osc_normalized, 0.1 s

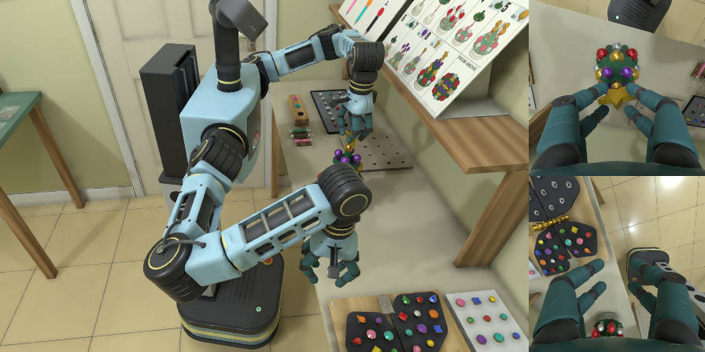R 337 -422 1004, 0 0 -100, -100 1 0, 32, tips 19 -24 131, 19 24 131, -19 23 131, -19 -24 131. L 391 8 1051, 0 0 -100, -45 89 0, 22, tips 18 19 132, 19 -19 131, -19 -19 131, -19 19 131. Base. Camera 278 -834 1601, -12 75 -65, 99 16 0

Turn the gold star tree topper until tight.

[0.000, 0.000, 0.000, 0.000, 0.000, 0.000, 0.44, 0.000, 0.000, 0.000, 0.000, 0.000, 0.000, 0.000, 0.000, 0.000, 0.000, 0.000, 0.000, -0.002, 0.001, 0.006, 0.001, 0.000, 0.330, 0.60, 0.008, 0.002, -0.008, 0.000, 0.000, 0.000, 0.000, 0.000, 0.000, 0.000, 0.000, 0.000, 0.000, 0.000, 0.000]
